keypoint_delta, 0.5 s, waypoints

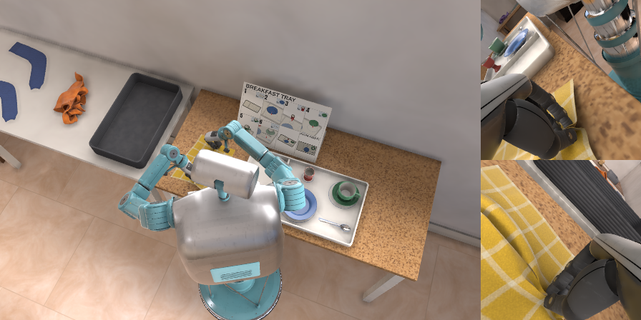R -206 1832 1014, 0 100 0, -94 -1 35, 0, tips 15 32 123, 19 43 123, 5 45 124. L -283 1833 831, 1 100 0, -94 0 35, 0, tips 17 -38 122, 20 -53 123, 4 -45 124. Base. Camera 1847, -4 89 45, 100 4 0

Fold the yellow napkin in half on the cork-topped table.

R500480500500500500500500500t502516495i500492496m500496498 L499480500494500502502500498t500488496i500505498m501505498 B500500500
